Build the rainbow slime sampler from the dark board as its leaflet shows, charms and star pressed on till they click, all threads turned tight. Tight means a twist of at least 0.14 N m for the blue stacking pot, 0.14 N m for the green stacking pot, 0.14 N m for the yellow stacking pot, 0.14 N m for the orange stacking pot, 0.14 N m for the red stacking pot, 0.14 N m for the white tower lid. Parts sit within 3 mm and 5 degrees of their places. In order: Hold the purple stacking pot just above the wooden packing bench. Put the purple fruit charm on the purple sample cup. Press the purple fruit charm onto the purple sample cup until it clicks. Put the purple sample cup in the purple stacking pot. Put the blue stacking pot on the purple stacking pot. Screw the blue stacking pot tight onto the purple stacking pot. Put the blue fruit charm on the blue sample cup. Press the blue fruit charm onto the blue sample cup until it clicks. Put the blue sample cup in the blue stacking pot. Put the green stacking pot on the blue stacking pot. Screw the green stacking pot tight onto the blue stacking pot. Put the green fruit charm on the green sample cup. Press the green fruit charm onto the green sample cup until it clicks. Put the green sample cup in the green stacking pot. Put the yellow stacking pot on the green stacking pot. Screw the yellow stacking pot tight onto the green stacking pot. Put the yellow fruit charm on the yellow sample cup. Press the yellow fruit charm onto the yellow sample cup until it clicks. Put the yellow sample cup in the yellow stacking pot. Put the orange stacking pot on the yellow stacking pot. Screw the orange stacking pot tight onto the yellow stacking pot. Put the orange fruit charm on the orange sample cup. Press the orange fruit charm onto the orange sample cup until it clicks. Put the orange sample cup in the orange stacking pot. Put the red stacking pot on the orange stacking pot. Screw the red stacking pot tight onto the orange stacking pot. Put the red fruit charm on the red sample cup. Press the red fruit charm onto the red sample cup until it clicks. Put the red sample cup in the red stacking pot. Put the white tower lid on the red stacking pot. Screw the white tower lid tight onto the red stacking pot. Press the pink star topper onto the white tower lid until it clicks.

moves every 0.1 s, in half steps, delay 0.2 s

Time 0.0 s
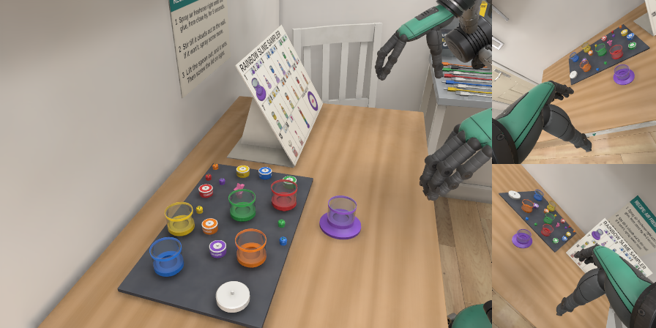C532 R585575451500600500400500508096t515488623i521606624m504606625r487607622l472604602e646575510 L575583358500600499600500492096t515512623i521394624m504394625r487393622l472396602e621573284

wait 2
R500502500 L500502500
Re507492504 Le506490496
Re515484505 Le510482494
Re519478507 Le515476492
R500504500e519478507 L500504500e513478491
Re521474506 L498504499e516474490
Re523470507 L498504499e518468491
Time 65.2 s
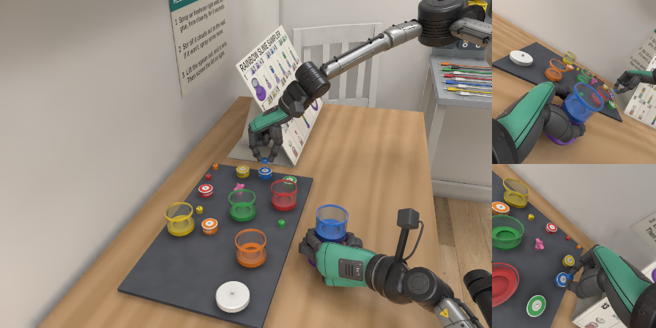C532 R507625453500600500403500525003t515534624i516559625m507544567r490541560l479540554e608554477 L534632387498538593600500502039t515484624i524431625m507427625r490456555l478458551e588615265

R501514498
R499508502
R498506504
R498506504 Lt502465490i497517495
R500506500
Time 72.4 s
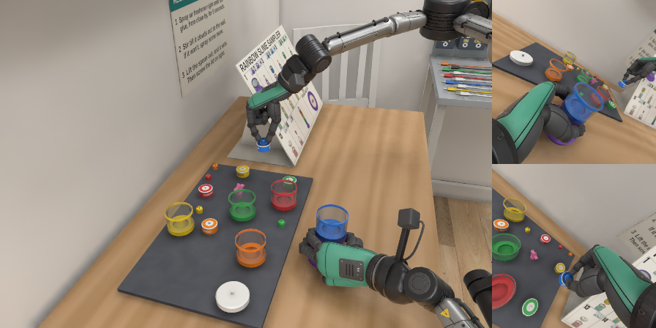C532 R506611452499600500403499525002t515535625i516559626m507544566r490541559l479541554e609551477 L534632387498538593600500502039t515484624i524432625m506427624r490456555l478458551e588616265

R536490413500492500500
R539500403500494500500
R542504398500494500500e484486492
R542506398501492498500e475478488
R542504398500492500500
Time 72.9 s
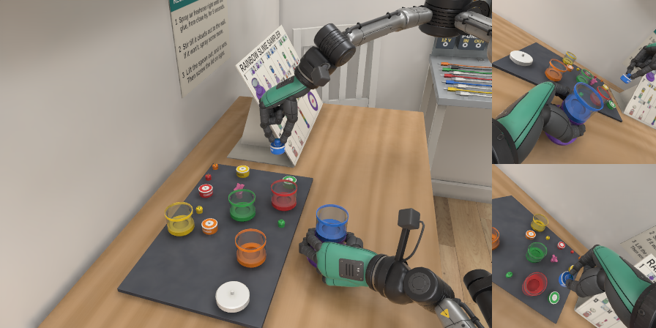C532 R514603432500600500402500520002t515535625i516559626m507544566r490541559l479541554e609550477 L534632387498538593600500502039t515484624i524431625m506427624r490456555l478458551e588616265

R542504398498492499500
R542502398498492499500
R544504399501492498500e448476470
R541504400500492500500e444472463
R538504405500492500500e444472459
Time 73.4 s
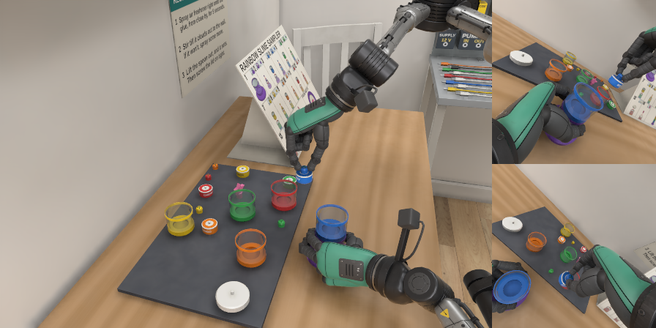C532 R525604405500600500401500513002t515535625i516559626m507544566r490541559l479541554e601545473 L534632387498538593600500502039t515484624i524431625m506427624r490456555l478458551e588616265

R530504426e454478466
R520502450498496499500
R511498474498498499500
R506500487
hold
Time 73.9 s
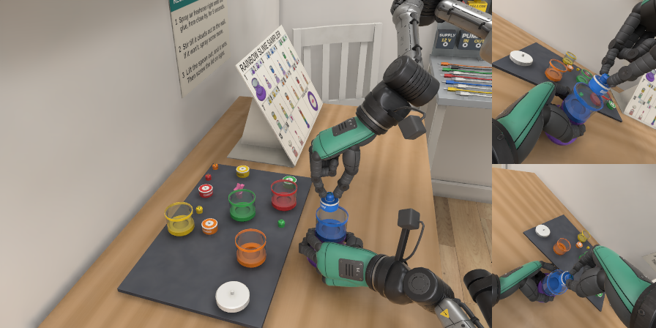C532 R533604387500600500400500508002t515535625i516559626m507544566r490541559l479541554e588539464 L534632387498538593600500502039t515484624i524431625m506427624r490456555l478458551e588615265

R501500498
hold
hold
R503520499
R504540497
R504548497
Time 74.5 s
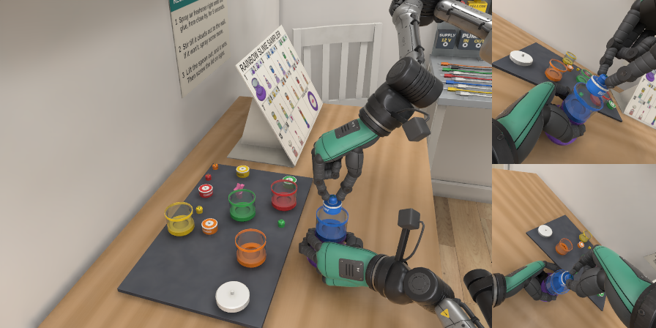C532 R534605385500600500400500508002t515535625i516559626m507544566r490541559l479541554e587539463 L534632387498538593600500502039t515484624i524431625m506427624r490456555l478458551e588615265

R502544501
R502532501e491508496 Lt501465490
R500522500
R500510500
R500504500
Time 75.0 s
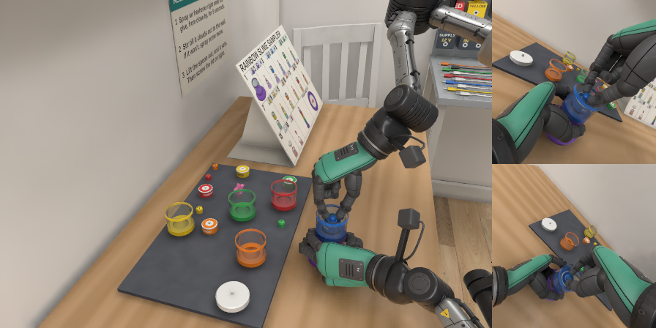C532 R535615385500600500400500508002t515535625i516559626m507544566r490541559l479541554e584543462 L534632387498538593600500502039t515484624i524431625m506427624r490456555l478458551e588616265

hold
hold
Rt501503499i501497499
Rt500501500i500499500
Rt500499500i500501500
Rt500498500i500502500
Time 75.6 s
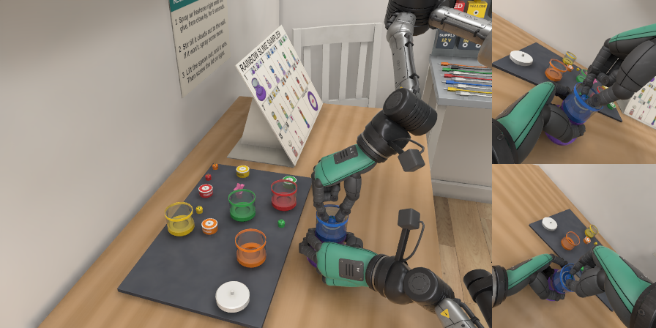C532 R534616385500600500400500508002t515534625i516559626m507544566r490541559l479541554e584543462 L534632387498538593600500502039t515484624i524431625m506427624r490456555l478458551e588616265

Rt500497500i500503500
Rt500497500i499504500
Rt500494500i499506500
Ri499507500
Rt500493500
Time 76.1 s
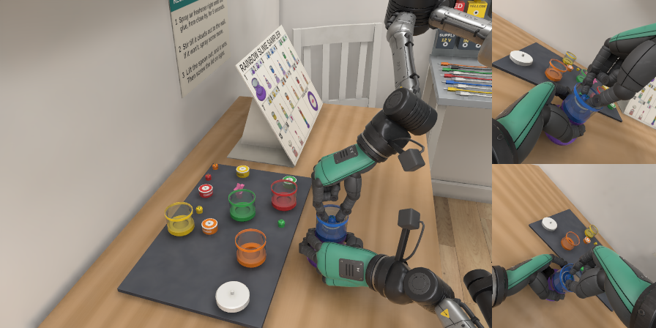C532 R534616385500600500400500508003t515533625i516560625m507544566r490541559l479541554e584543462 L534632387498538593600500502039t515484624i524431625m506427624r490456555l478458551e588616265

Rt500492501i499508501
Rt500491501i498509501
Rt500491502i498510502
R500492500t500499501i499503501m500499508r500499506l500499505
R500470500t500503500i500499500m500499505r500500504l500499503
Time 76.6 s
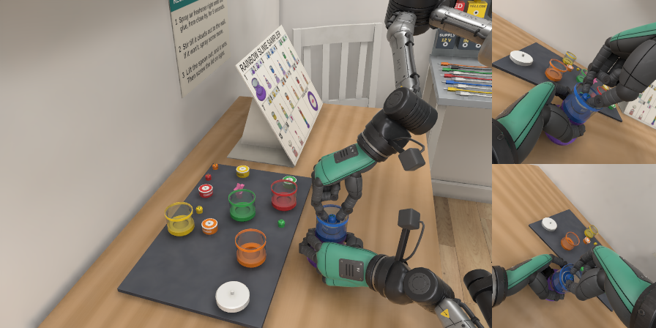C532 R534616385500600500400500508004t515533623i516560624m507544566r490541559l479541554e584543462 L534632387498538593600500502039t515484624i524431625m506427624r490456555l478458551e588616265

R500454500t500504499i500497499m500500501r500501500l500500501
R500448500t500498500i500501500m500500502r500500502l500500502
R502462501r500500502
R500482500t500496501
R501496498i500501501m499501502r500500502
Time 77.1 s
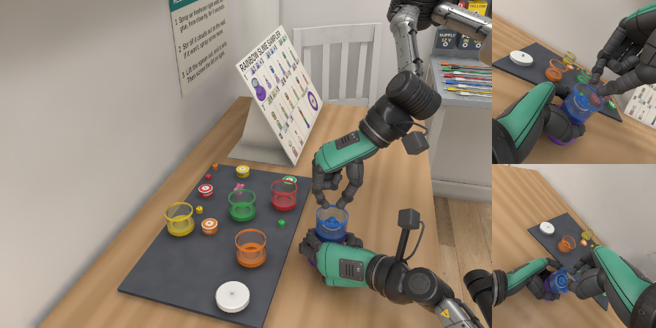C532 R534608385500600500400500508002t515534623i516561624m507543571r490541563l478540557e586540463 L534632387498538593600500502039t515484624i524431625m506427624r490456555l478458551e588616265

hold
hold
R483502512500496500500t500494500i499506500e508498506
R464504527500492500500t500488500i499511500
R440508544500490500500t500484500i500516500
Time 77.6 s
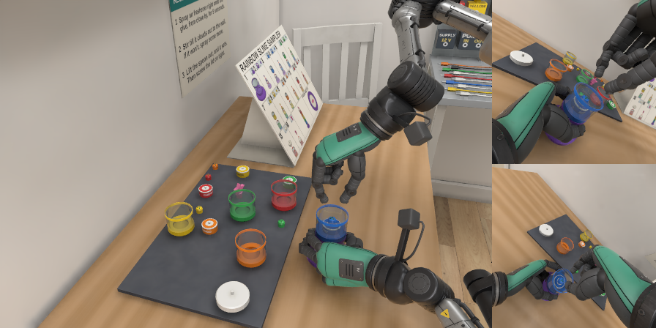C532 R535606385500600500400500508008t515530624i516564626m506544574r490540566l478540559e587540463 L534632387498538593600500502039t515484624i524431625m506427624r490456555l478458551e588616265

R424514558500486500500t500483500i500517500
R414520565500484500500t500486500i500513500e514520516
R411526567500484500500e506516510
R409532566499484502500e498520504
R412538566499484502500e488520496
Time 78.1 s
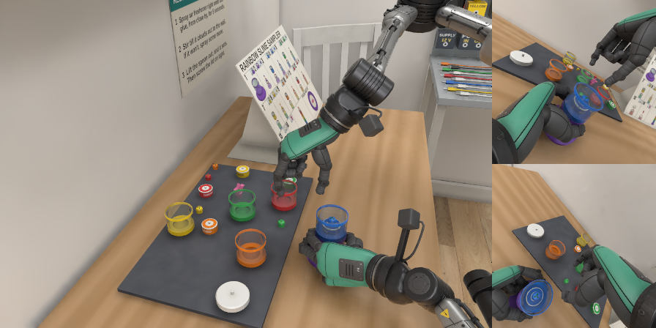C532 R521608395501600500400501499037t515511625i515583626m506544575r490540566l478540559e591543467 L534632387498538593600500502039t515484624i524431625m506427624r490456555l478458551e588616265

R418536562501484503500
R429530554501486503500
R451526536499490502500
R472520520
R489512508
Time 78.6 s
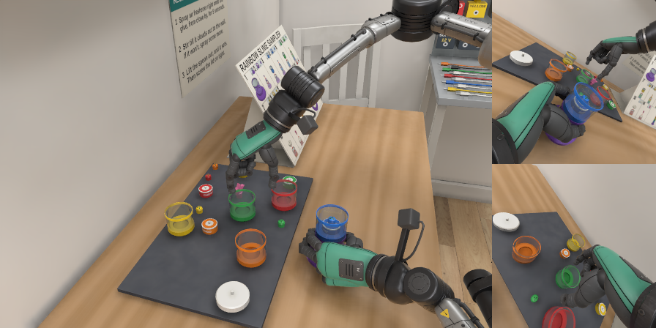C532 R497618412501600500401501483046t515505624i515588626m506544575r490540566l478540559e587548466 L534632387498538593600500502039t515484624i524431625m506427624r490456555l478458551e588616265

hold
hold
hold
R499516497
R496534498
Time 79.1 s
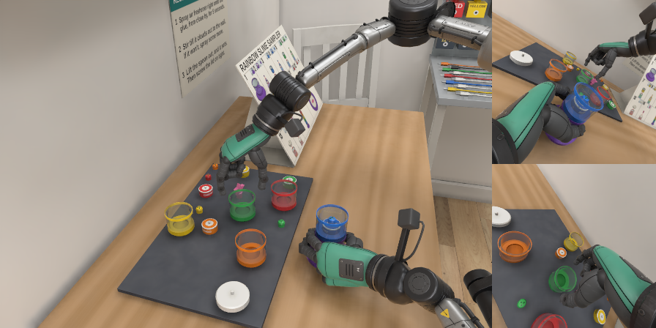C532 R493621415500600500402500481046t515505624i515588626m506544575r490540566l478540559e586549465 L534632387498538593600500502039t515484624i524431625m506427624r490456555l478458551e588616265

R496540498
R498532499
R501518498
R500506500502500501500
hold
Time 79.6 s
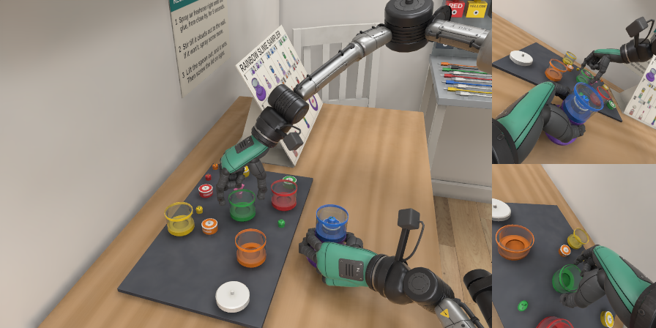C532 R492627415500600500402500481046t515505624i515588626m506544575r490540566l478540559e584552464 L534632387498538593600500502039t515484624i524431625m506427624r490456555l478458551e588616265

hold
Rt500503500i500499500
Rt500505500i500497500
hold
Rt500504500i500497500
Rt500504500i500497500
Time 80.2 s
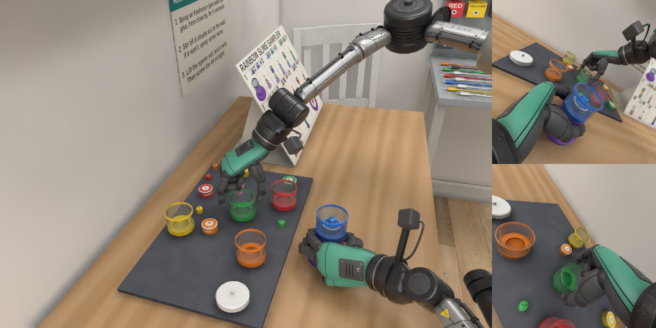C532 R492629415500600501402500481042t515508624i515586626m506544575r490540566l478540559e584553464 L534632387498538593600500502039t515484624i524431625m506427624r490456555l478458551e588616265

Ri500497500
Rt500503500i500496500
Rt500503500i500496500
Rt500499500i500496500
Rt500506499i500495499m500500499r500500499
Rt501514498i501488498m501500497r500500497l501500498
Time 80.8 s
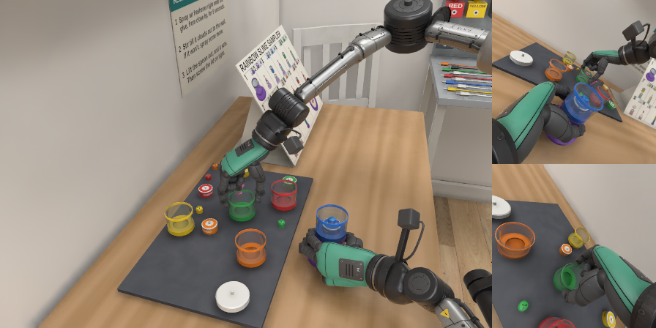C532 R492629415500600501402500481035t515513624i515581626m506544575r490540566l478540559e584553464 L534632387498538593600500502039t515484624i524431625m506427624r490456555l478458551e588616265

Rt502520497i502483497
Rm500500497r500500497l501500497
Rt501520497i501481497m500500497r500500497
Ri501481497m500500497r500500497l501500498
Rm500500497r500500497l500500498
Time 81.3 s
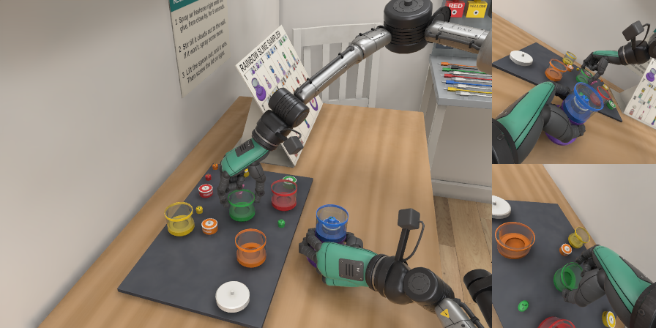C532 R492629415500600501402500481032t515514624i516579625m506544571r490540563l479540557e584553464 L534632387498538593600500502039t515484624i524431625m506427624r490456555l478458551e588616265

hold
R502496501m500500497r500501497l500500498
R504480497500498500500e504488502
R507464495500494500500m500500497r500501498l500501498e509480504
R521458486500470500500
R535460475498444499500m500501498r500501498
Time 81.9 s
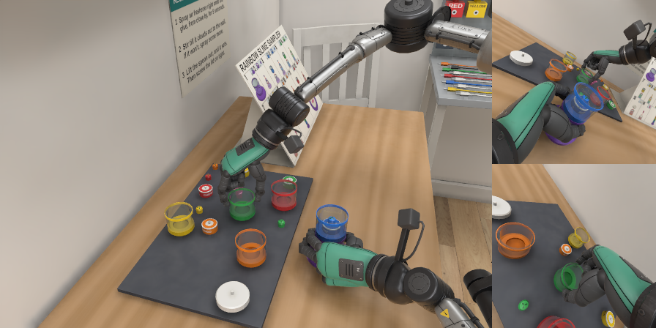C532 R493628415500600501402500481032t515515624i515579625m506544566r490541559l479540553e584552464 L534632387498538593600500502039t515484624i524431625m506427624r490456555l478458551e588616265

R546462467499426497500
R551460461500416500500m500501499r499501499l500501499
R554458458500412500500
R556458459498412499500
R556458459499412497500e487502491
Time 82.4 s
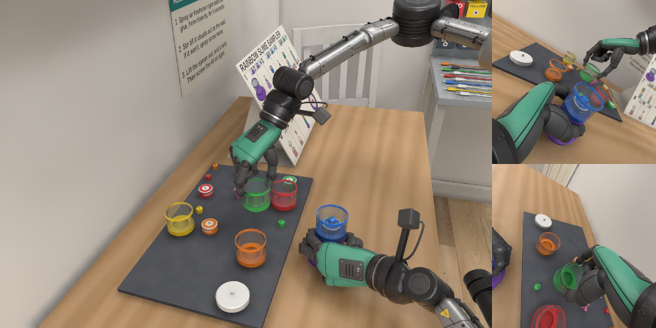C532 R502617408499600501423500437033t515515624i515579625m506545563r490542556l478541552e590551468 L534632387498538593600500502039t515484624i524431625m506427624r490456555l478458551e588616265

R556460459499410497500
R554460458499410497500
R554466458499412497500
R554472458501412498500e461498467
R554478458501412498500e459494462
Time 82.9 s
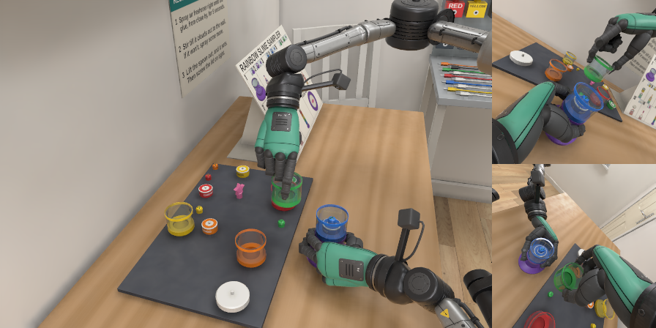C532 R516606397499600500491500400033t515515624i515579625m506545563r490542556l478542551e586553466 L534632387498538593600500502039t515484624i524431625m506427624r490456555l478458551e588616265

R554482460501412498500e457492456
R553484461501416498500e460492455
R542488469501434498500e466494461
R529492478502454496500
R515494487501474498500
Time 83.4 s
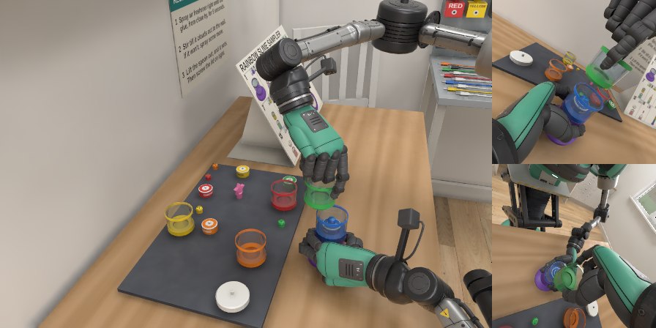C532 R529601388499600500558501418033t515515624i515579625m506545563r490542556l478542551e576551456 L534632387498538593600500502039t515484624i524431625m506427624r490456555l478458551e588616265

R508498493501488498500
R504498497
hold
hold
R501512503498498499500
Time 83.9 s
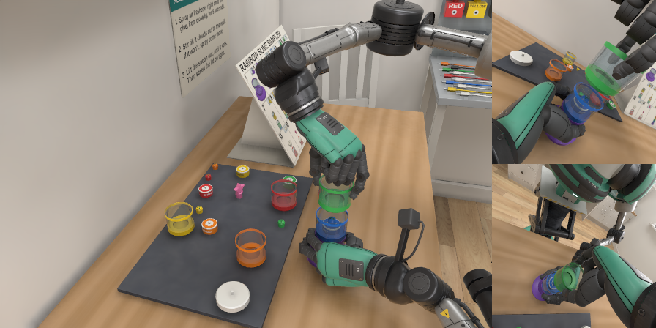C532 R534599383500600500579500439033t515515624i515579625m506545563r490542556l478542551e573551452 L534632387498538593600500502039t515484624i524431625m506427624r490456555l478458551e588616265

R502524505
R501526507
R502522505
R501518503
R500516500500506500500
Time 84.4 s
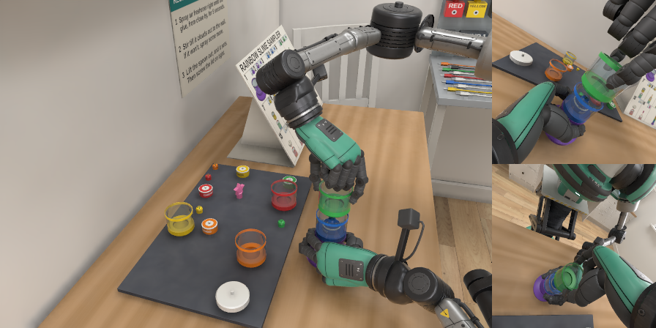C532 R535603384500600499580499440033t515515624i515579625m506545563r490542556l478542551e573553453 L534632387498538593600500502039t515484624i524431625m506427624r490456555l478458551e588616265

R500510500500530500500e515496519
R501504498500558500500
R502502501500584500500
R502502501500600500500e565496562
R502504501499608502500
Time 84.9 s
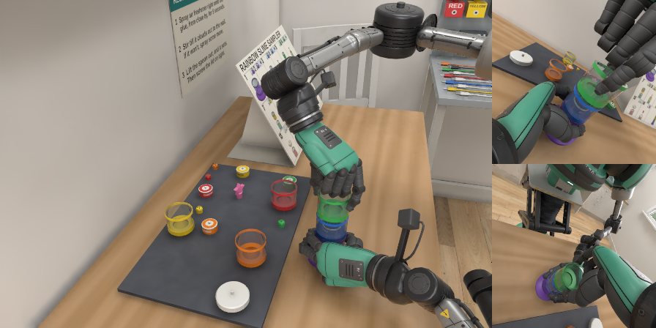C532 R534606385500600500566500425033t514514624i515579625m506545563r490542556l478542551e576553457 L534632387498538593600500502039t515484624i524431625m506427624r490456555l478458551e588616265

R503504499499608502500
R503502499497602501500e564486541
R501502498497596501500
R501502498497592501500
R501502498499590502500e522478509
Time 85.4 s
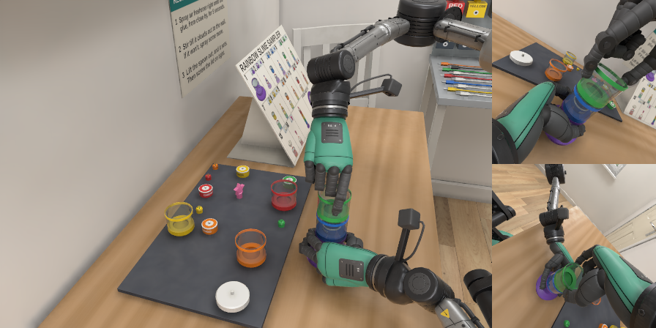C532 R534606385500600500480500402033t513515624i515579625m506545563r490542556l478542551e593551470 L534632387498538593600500502039t515484624i524431625m506427624r490456555l478458551e588616265

R501504498500588500500
R501504498500592500500
R500504500500598500500
R500502500501604503500
R500502500501608503500
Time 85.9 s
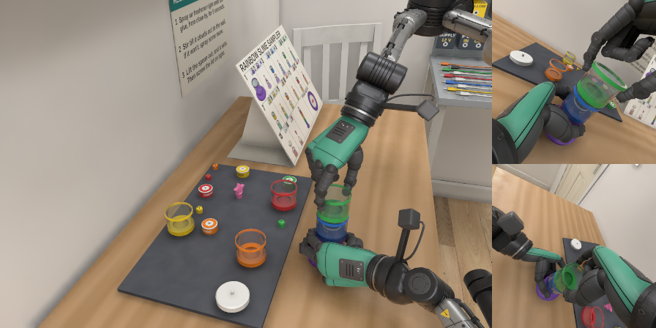C532 R535606385500600500415500447033t513515624i515579625m506545563r490542556l478542551e597547472 L534632387498538593600500502039t515484624i524431625m506427624r490456555l478458551e588615265

R500502500502610501500e414476426
R498502499502610501500
R500502500502610501500e420488409
R500502500502608501500t504520497r500501500e434472407
R500502500503608499500e454442399
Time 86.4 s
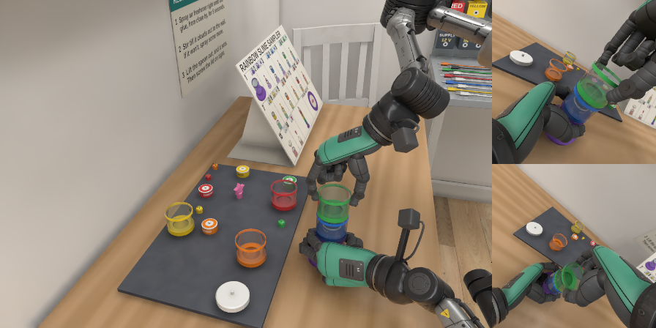C532 R535607385500600500408500539033t514515624i515579625m506545563r490542556l478542551e579542457 L534632387498538593600500502039t515484624i524431625m506427624r490456555l478458551e588615265

R500502500503608499500e473422397
R500500500502598501500e484440411
R500500500502580501500e491462433
R499500502501550498500e496476458
hold
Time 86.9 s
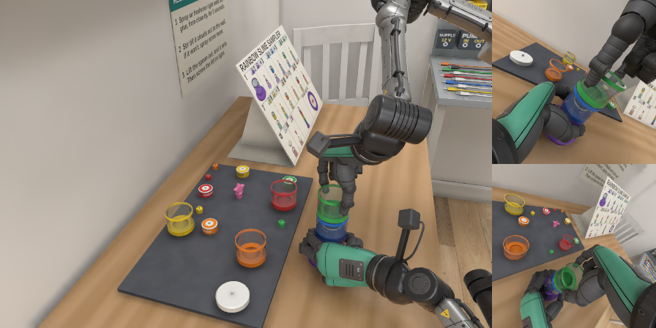C532 R535607385500600500477500597033t515515624i515579625m506545563r490543556l478542551e569529434 L534632387498537593600500502039t515484624i524431625m506427624r490456555l478458551e588616265

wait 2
Rt501516498i501485498
Rt500506500i500494500
R500500500t500499500i500501500
Rt500499500
Rt500499500i500502500
Rt500498500i500502500
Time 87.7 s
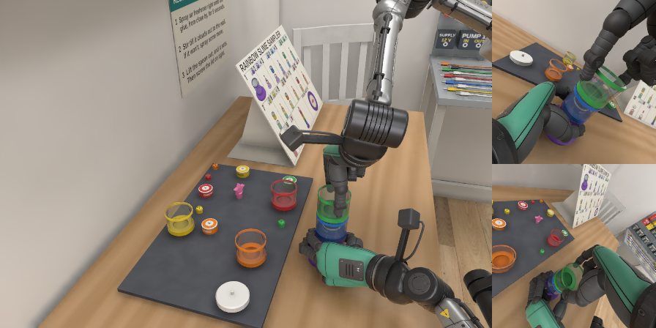C532 R535607385501600500499500600036t515512624i515581625m506545563r490543556l478542551e569526429 L534632387498538593600500502039t515484624i524431625m506427624r490456555l478458551e588616265

Rt500495500i500505500m500500501r500500501l500500501
Rt500493500i500506500m500499505r500498503l501498503
Rm500498507r500497504l501497504
Rm500498508r500498507l500499502
Rm500500506l501498503
Rr500500504l501500502
Rt500501500r500500502
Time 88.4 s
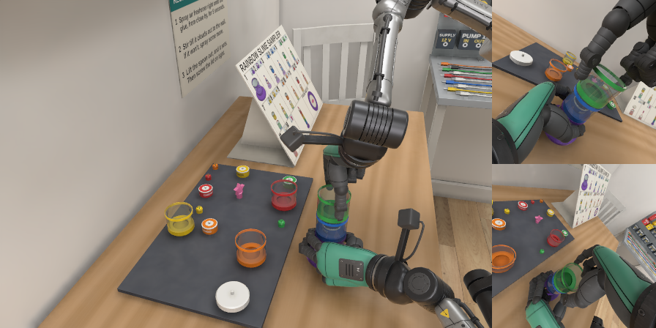C532 R535607385501600500499500600045t515505624i514588625m506543570r490540561l478539555e569526429 L534632387498538593600500502039t515484624i524431625m506427624r490456555l478458551e588616265

Rm500500501l500500502
R500498500500498500500r500500501
R500498500500474500500l500500502
R500498500500444500500 Lt501465490m500515495
R502500501500418500500
R502500501500402500500e536482554
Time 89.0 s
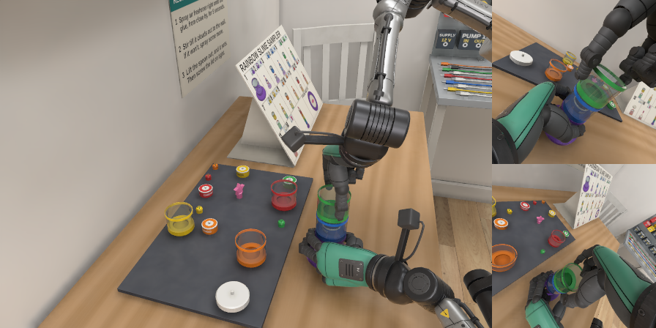C532 R534607385501600500492500600045t515505624i514588625m506544574r490540566l479538558e569526429 L534632387498538593600500502039t515484624i524431625m506427624r490456555l478458551e588615265

R500500500500396500500
R500498500500394500500e552496579
R500498500499392502500
R503500499499392502500e566522596
R503500499498392499500e569550599
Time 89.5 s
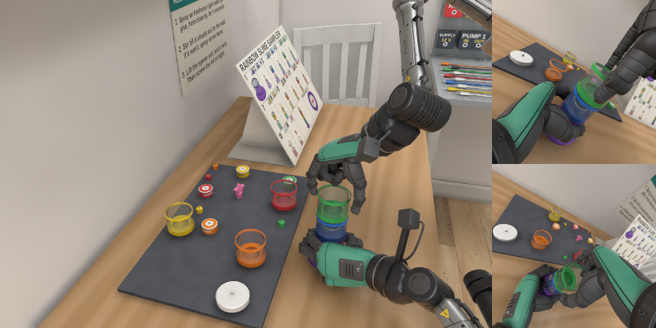C532 R534607385501600501425500566045t515505624i515588625m506544574r490540566l479539559e578523444 L534632387498538593600500502039t515484624i524431625m507427624r490456555l478458551e588616265

R502500501498394499500
R501500503498402499500
R500500500498410499500
R498500499498416499500
R497500501498422499500e515538523
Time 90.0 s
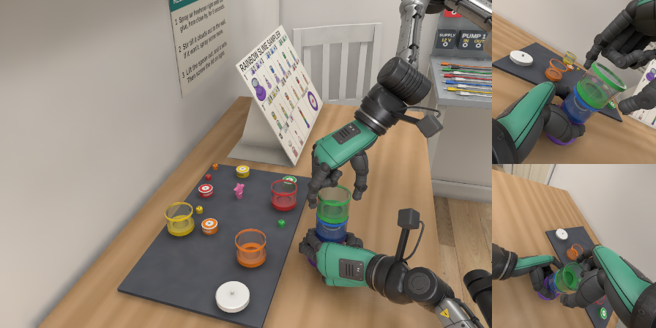C532 R535607385500600501405500467045t515505624i515588625m506544574r490540566l479539559e595534466 L534632387498538593600500502039t515484624i524431625m507427625r490456555l478458551e588616265

R497498501498424499500e498558517
R499500502498420499500e488568512 Le501500503
R499500502498412499500e472562497
R499500502499406497500
R500500500499398497500
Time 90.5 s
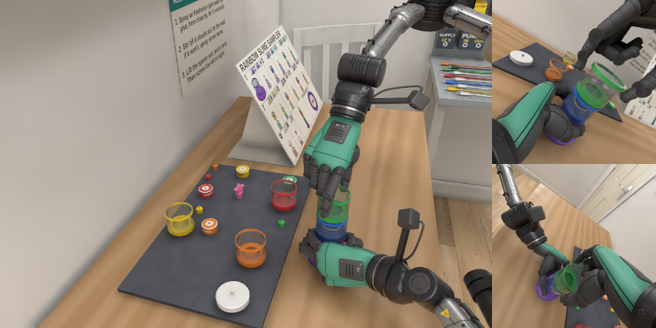C532 R535606385499600501445500416045t515505624i515588625m506544574r490540566l479539559e597546472 L534632387498538593600500502039t515484624i524431625m507427625r490456555l478458551e588615265

R500498500498394499500
R500498500499392497500e427512444
R498498499501396498500
R499498497501408498500e436496435
R501500498501428498500
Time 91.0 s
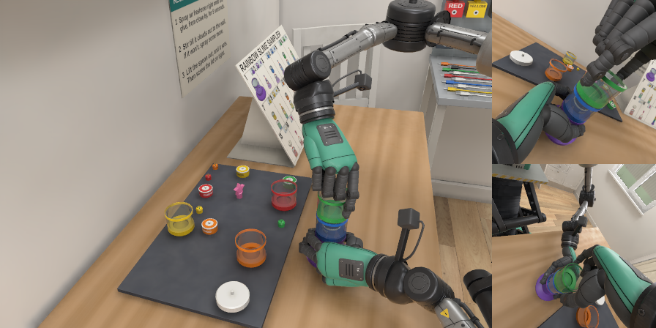C532 R535607385499600499539500408045t515505624i515588625m506544574r490540566l479539559e583553463 L534632387498538593600500502039t515484624i524431625m507427625r490456555l478458551e588616265

R500498500503460499500
hold
R499500502
hold
hold
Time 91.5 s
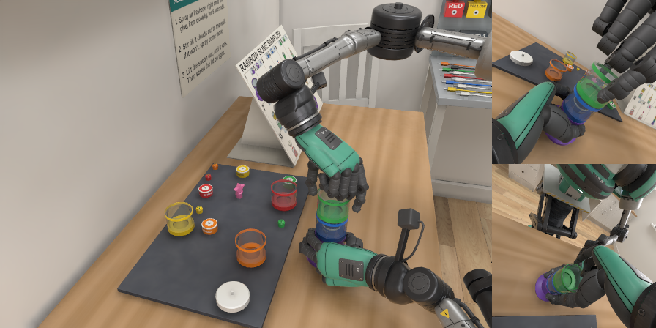C532 R535606385500600499580499440045t515505624i515588625m506544574r490540566l479539559e573553453 L534632387498538593600500502039t515484624i524431625m507427625r490456555l478458551e588615265

Rt500501500i500499500
Rt500505500i500495500
hold
Rt500504500i500495500
Rt500504500i500495500
Rt500504500i500495500
Ri500495500
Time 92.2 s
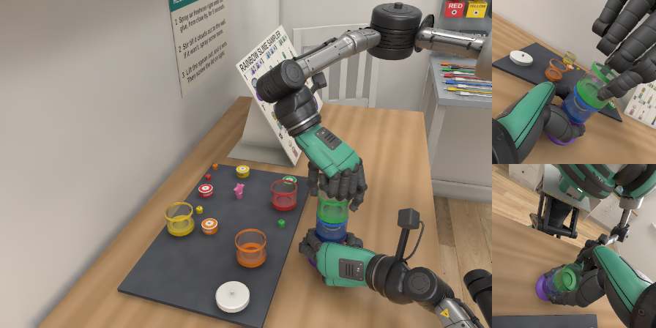C532 R534607385500600500580500439038t515510624i515583625m506544574r490540566l479539559e573553453 L534632387498538593600500502039t515484624i524431625m507427625r490456555l478458551e588615265

Ri501496500
Rt501510499i501489499m500500498r500500498l500501499
Rt501518498i502482497m500500497r500500497l501500497
Rt501518498i502482497m500500497r500500497l501501497
Rt501520497i502480496m500500497r500500497
Rt502520497m500500497r500500497l501501498
Rm500500497r500500497l500500498
Rm500500497r500500497l500500498
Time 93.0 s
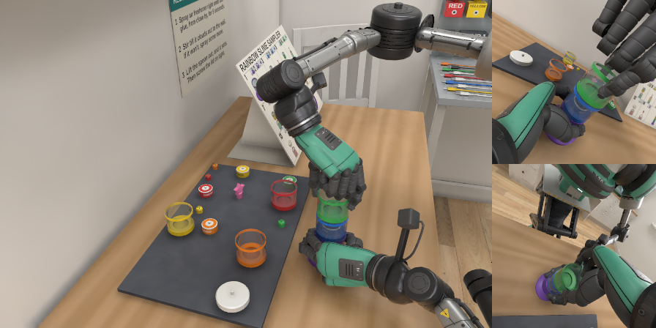C532 R535607385500600500580500439033t515513624i515578625m506544570r490540562l479540556e573553453 L534632387498538593600500502039t515484624i524431625m507427625r490456555l478458551e588615265

hold
R500500500500520500500m500500497r500501497l500501498
R500500500500550500500 Lt502465490m499515495
R502500501499578502500m500500497l500501498e548500553
R502500501499596502500
